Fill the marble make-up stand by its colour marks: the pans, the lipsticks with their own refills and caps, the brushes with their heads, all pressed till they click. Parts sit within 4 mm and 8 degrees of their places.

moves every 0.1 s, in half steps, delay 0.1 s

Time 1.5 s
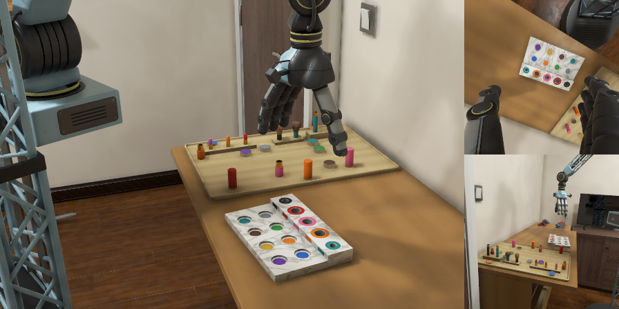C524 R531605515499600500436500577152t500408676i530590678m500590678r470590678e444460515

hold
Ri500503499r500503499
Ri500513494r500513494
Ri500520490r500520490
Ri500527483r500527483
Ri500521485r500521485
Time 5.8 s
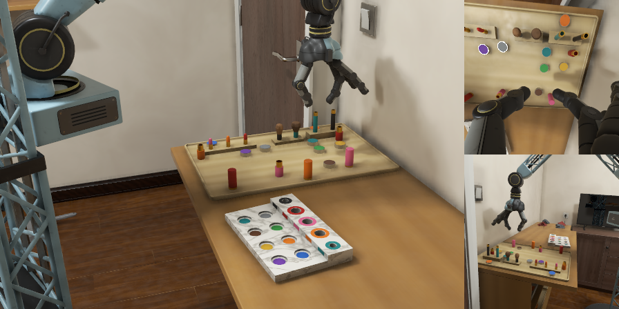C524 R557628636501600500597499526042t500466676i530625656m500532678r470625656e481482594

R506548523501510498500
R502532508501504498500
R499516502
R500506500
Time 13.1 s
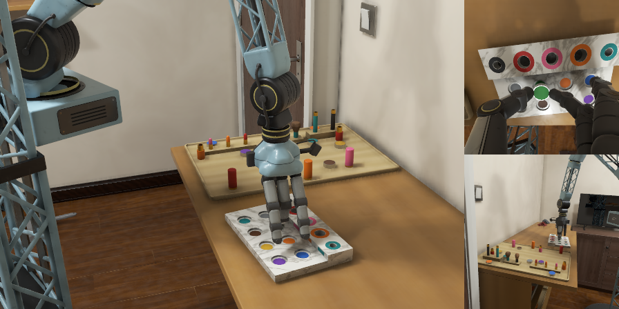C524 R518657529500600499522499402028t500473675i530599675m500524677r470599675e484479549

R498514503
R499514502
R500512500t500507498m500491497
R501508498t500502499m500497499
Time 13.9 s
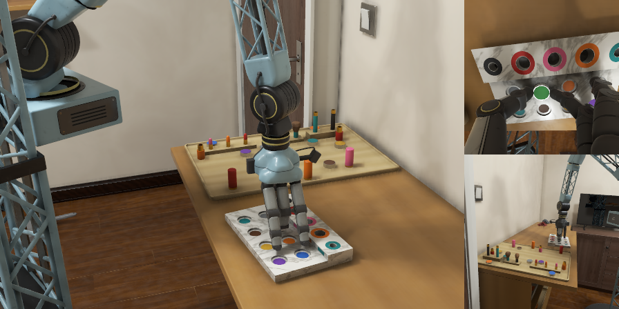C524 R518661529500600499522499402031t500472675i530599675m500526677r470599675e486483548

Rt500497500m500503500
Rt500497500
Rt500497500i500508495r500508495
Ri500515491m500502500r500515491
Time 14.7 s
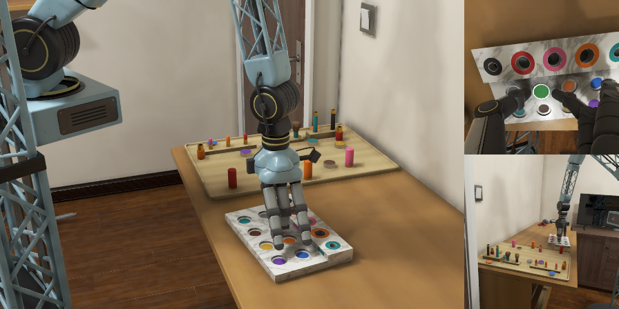C524 R518661529500600499522499402039t500468676i530616665m500530677r470616665e486482548

R505476482494500498500i500506495r500506495
R508480467489500498500
R507492464488500497500i500504497r500504497
R507504471489500498500
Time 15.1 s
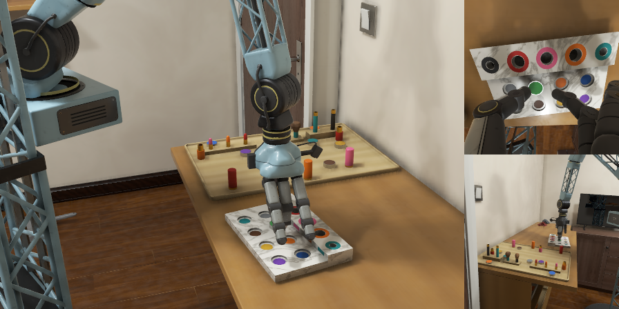C524 R519657525501600495522495403040t500467676i530623659m500530677r470623659e484480551

R503516485i500501499r500501499
R502524494
R498528499
R499532497
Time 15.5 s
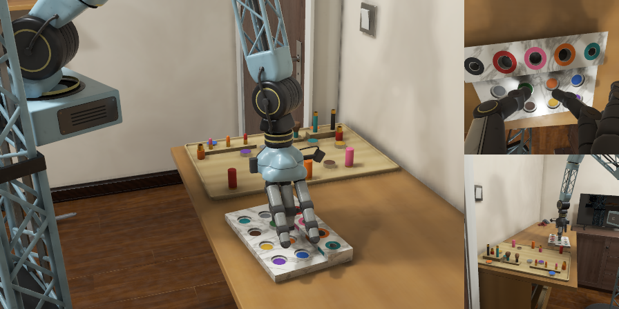C524 R520659522501600491522491403039t500468675i530625657m500530677r470625657e486482553

R499532497t500497502m500501501
Rt500497503
Rt500496504
Rt500495504
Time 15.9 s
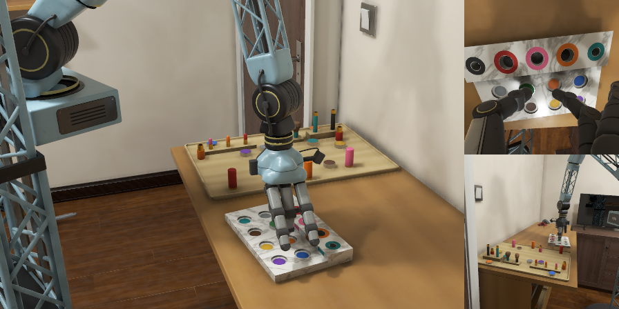C524 R520659522501600494522494403038t500470673i530625657m500531678r470625657e487482550

Rt500494505
R501518496
R499506497t500493505
R501484498t500493504
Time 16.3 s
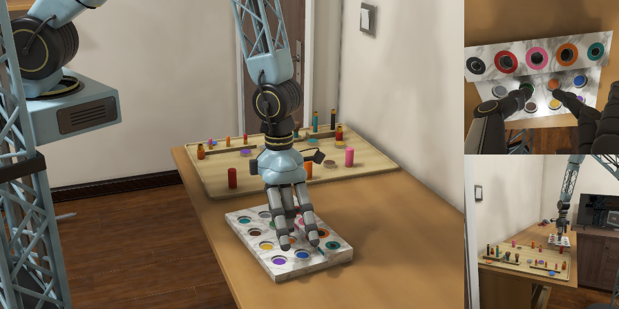C524 R520659522501600494522494403039t500469675i530625657m500531678r470625657e486482549

R501458506492498497500t500493503m500501500
R506430531494488498500t500497500
R512418554496476502500t500502498e449446565
R521430577498466503500
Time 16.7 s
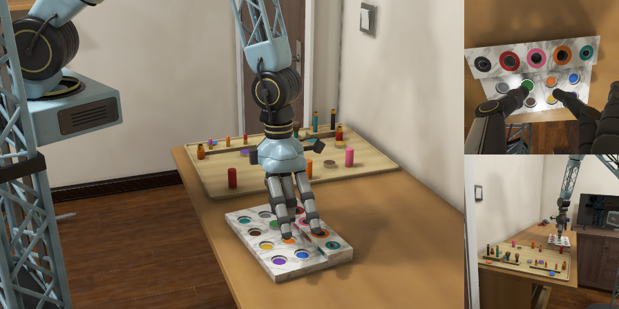C524 R521651523502600491525491404046t500462679i530625657m500532678r470625657e481477556

R524448586497462505500t500503498
R522460592497460505500
R523468595498458503500
R522474592498458503500
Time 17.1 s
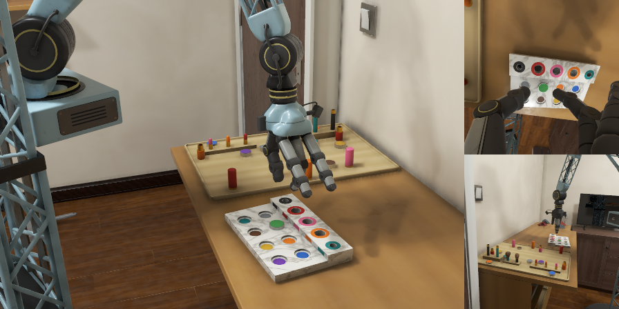C524 R525639540502599490549490413043t500466676i530625657m500532678r470625657e473469569

R524478589498460503500
R525480592498460503500
R524484593498460503500
R522486592498460503500
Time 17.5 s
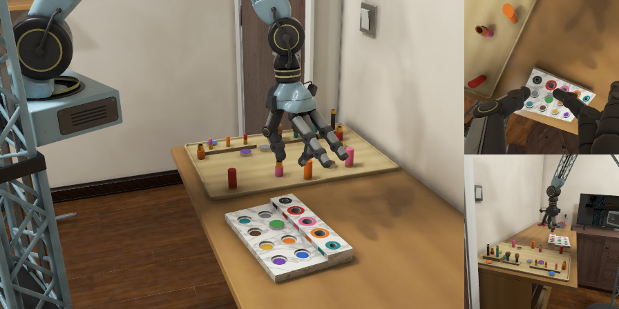C524 R530634559503599489572490431043t500466676i530625657m500532678r470625657e469467579

R525488592498460503500
R523490591499460502500
R522490592497460501500
R522492592497460501500
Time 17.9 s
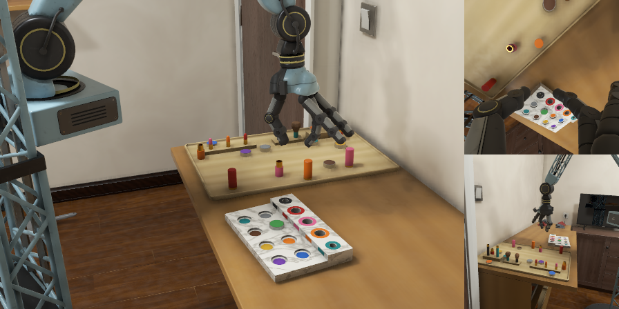C524 R534632577504599488589491455043t500466676i530625657m500532678r470625657e467467587

R524494593497458501500
R523496591497460501500
R522496589497460501500
R522498592497460501500
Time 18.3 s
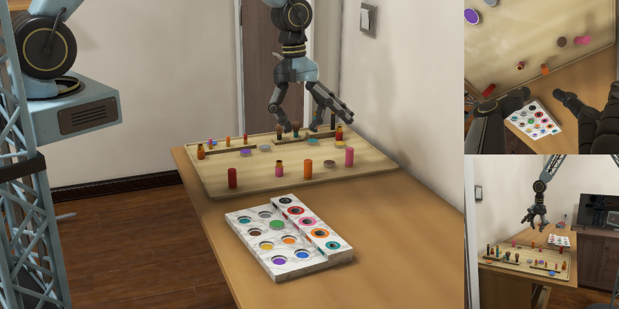C524 R539630596507599488598490483043t500466676i530625657m500532678r470625657e466469594

R522498592496460499500
R523500591496460499500
R522500592497458498500e510518524
R523502591498460499500
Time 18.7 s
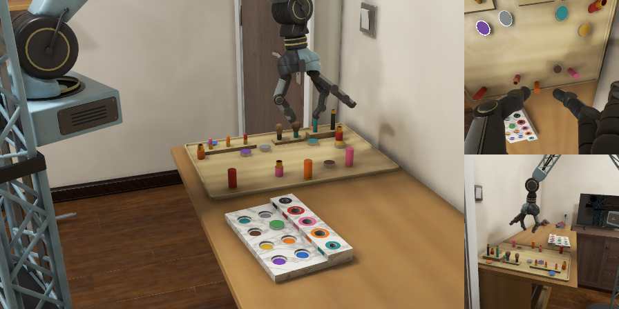C524 R544630615511599487599491512043t500466676i530625657m500532678r470625657e467472601

R522504589498460499500
R521506591497460498500
R522506592497458498500
R523506591498460496500
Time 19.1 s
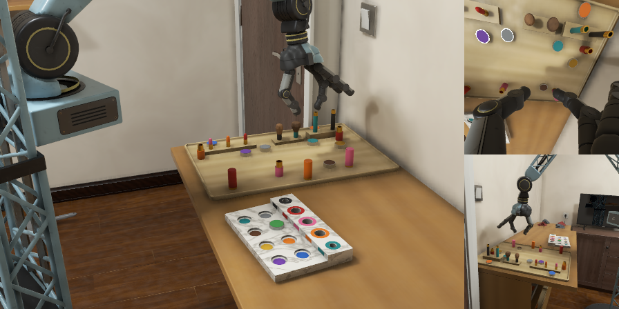C524 R548631633515598488591491540043t500466676i530625657m500532678r470625657e469477606

R523510588498460496500
R521512591498460496500
R522514589498460496500
R524516589499460497500
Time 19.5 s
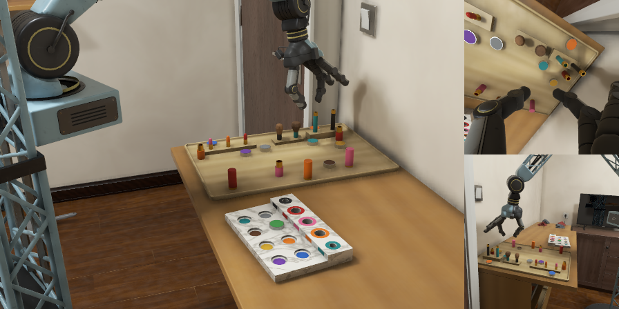C524 R553632652519598491576491565043t500466676i530625657m500532678r470625657e472483612

R524518589499458497500
R523522591498458496500
R522528589499460494500
R522540589501460496500
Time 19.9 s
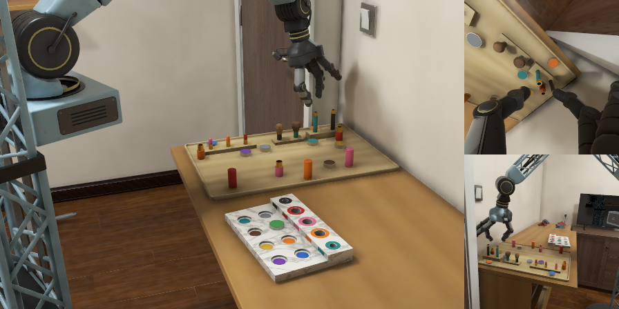C524 R558636670523597496554491584043t500466676i530625657m500532678r470625657e477492618

R513554595501458496500i500503498
R496574592496464495500i500504497
R478584586492472494500i500512490
R467586577483478496500i500521484
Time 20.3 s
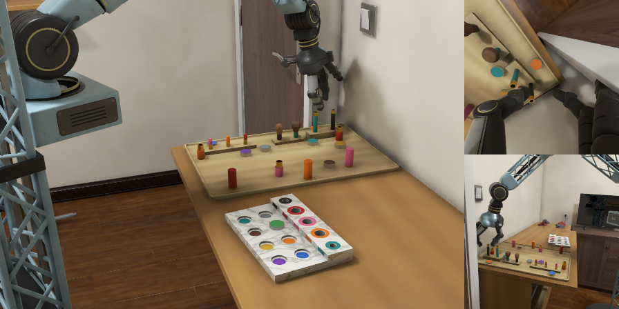C524 R567643679525597507537484592043t500466676i530603673m500532678r470625657e485501616

R500504507497500501500i500527480m500499500 B500500500
R499500509i500531477
Ri500532476
Ri500530476
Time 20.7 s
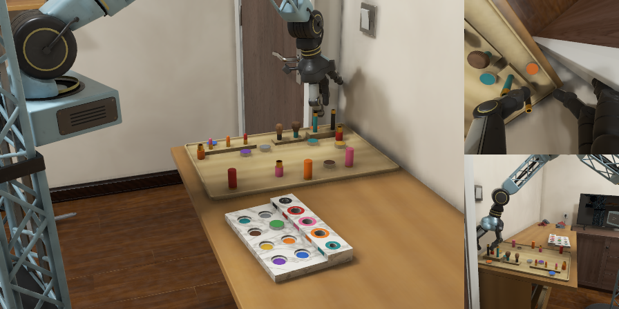C524 R567648679523596514537478590042t500466676i530603672m500532678r470625657e489503611

R499498516i500532473r500501499
Ri500534470
Ri500535469
R498496521i500535465
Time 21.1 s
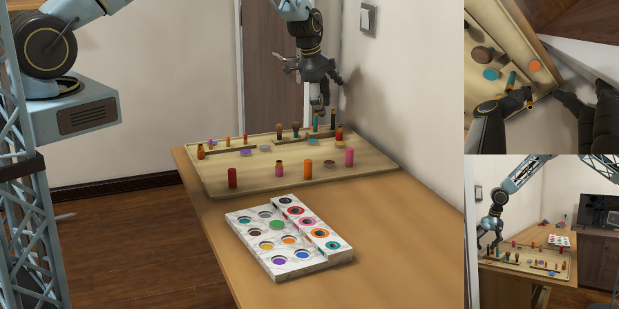C524 R567647678524597510536482592042t500466676i530607671m500531678r470625656e488503614

R496496524i500536464
R495490521i500536464m500501500r500499501
R495478518i500537461
R493462510501500498500i500538459
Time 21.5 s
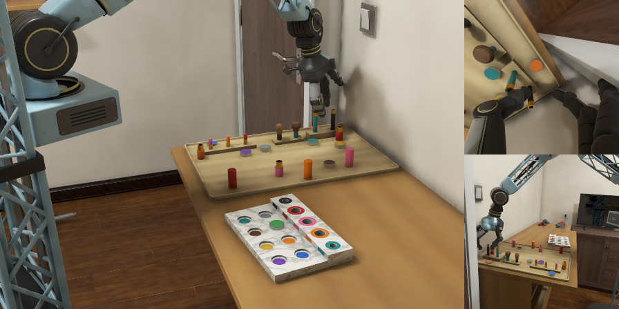C524 R567647678524597509536483592042t500466676i530610668m500531678r470625657e488503614

R491448499i500539458
R484442484503496499500r500501499
R476444467502490504500i500534459
R466452450501484506500i500529461
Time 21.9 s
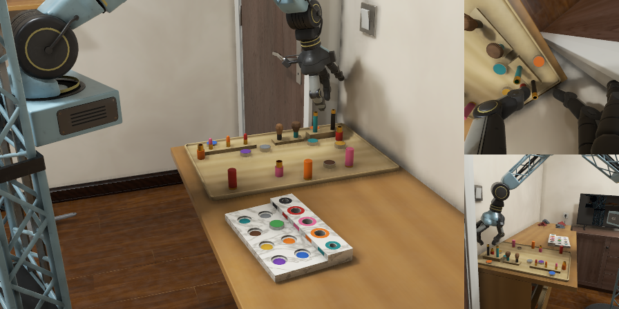C524 R567640675524597506537485591043t500466676i530624657m500532678r470624657e485497612

R456464437499482509500i500523465
R446478423496482509500i500520468
R434488422495480511500i500512482
R417498434492476512500i500511484
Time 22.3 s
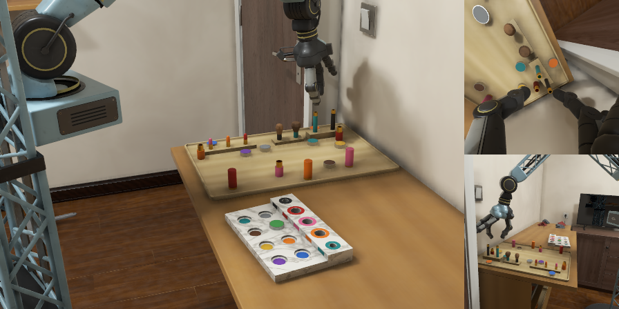C524 R560633663518598507531487594043t500466676i530636645m500532678r470625657e483488601

R416506453492476512500i500497504
R415518469492478512500i500492509
R413524475492482512500i500490511
R416524477492486512500i500492508
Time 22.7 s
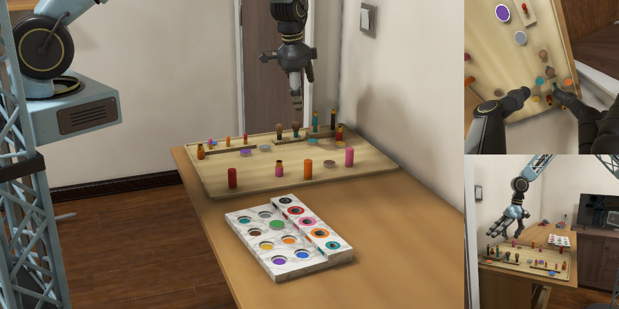C524 R543634653510599505516493598043t500466676i530633648m500532678r470625657e480481593

R422524479493486510500
R432524483494488508500
R440520486496490507500i500503498
R455514489496492507500
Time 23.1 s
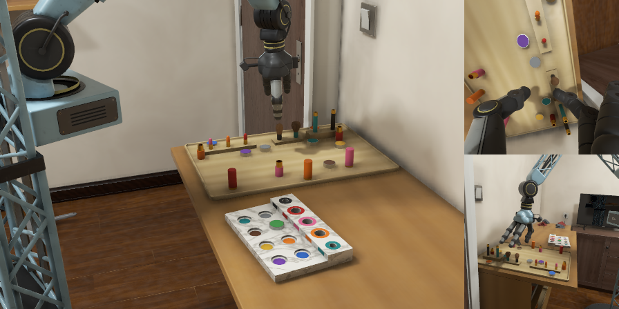C524 R527639648504600501506499600043t500466676i530622659m500532678r470625657e478479593

R468510490i500502498
R478506493499498504500
R485504497
hold
